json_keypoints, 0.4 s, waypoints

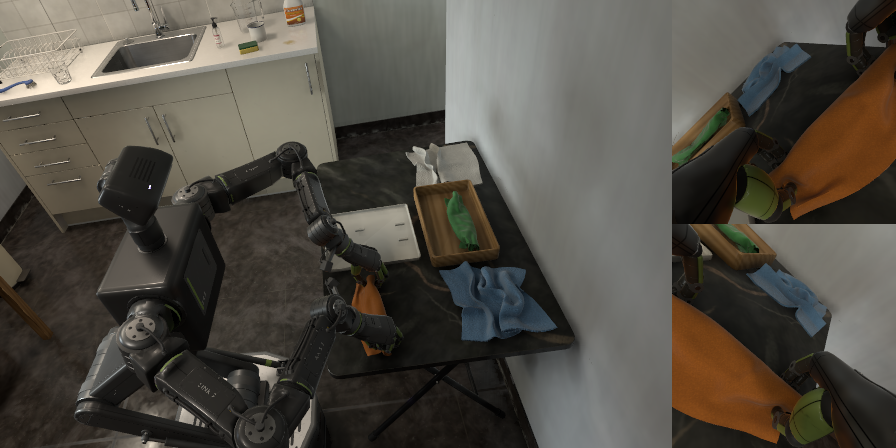R 511 -102 15, 0 0 -100, 99 17 0, 17, tips 16 35 122, 23 66 124, 6 67 123, -10 40 59, -21 40 53. L 492 100 15, 0 0 -100, -99 12 0, 16, tips 16 -35 122, 23 -65 124, 6 -66 124, -10 -41 59, -21 -40 53. Base. Camera 546 -771 1029, -10 74 -66, 99 0 -15
{"right": {"points": [510.7, -101.7, 134.6, 492.5, -105.2, 14.6, 528.6, -99.0, 14.6], "thumb": [16.2, 34.9, 121.5], "index": [23.3, 66.4, 123.9], "middle": [6.2, 66.6, 123.4], "ring": [-9.6, 40.3, 58.6], "little": [-21.0, 39.9, 52.9]}, "left": {"points": [492.7, 99.8, 134.9, 474.8, 102.5, 14.9, 510.1, 98.2, 14.8], "thumb": [16.3, -34.9, 121.9], "index": [23.3, -65.3, 124.3], "middle": [6.0, -65.7, 123.6], "ring": [-10.0, -40.7, 58.8], "little": [-21.4, -40.4, 53.4]}, "base": [0.0, 0.0, 0.000]}

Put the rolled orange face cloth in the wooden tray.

{"right": {"points": [509.4, -102.3, 134.5, 494.4, -105.3, 14.5, 524.2, -100.2, 14.5], "thumb": [15.7, 36.5, 122.6], "index": [23.2, 62.8, 123.7], "middle": [6.2, 63.2, 123.2], "ring": [-10.0, 41.6, 56.3], "little": [-21.0, 40.9, 51.2]}, "left": {"points": [493.5, 99.7, 133.9, 476.6, 102.3, 13.9, 510.0, 98.3, 13.8], "thumb": [16.0, -33.9, 123.2], "index": [23.2, -62.8, 123.6], "middle": [6.0, -63.6, 124.1], "ring": [-9.9, -42.1, 56.4], "little": [-21.3, -41.3, 51.7]}}
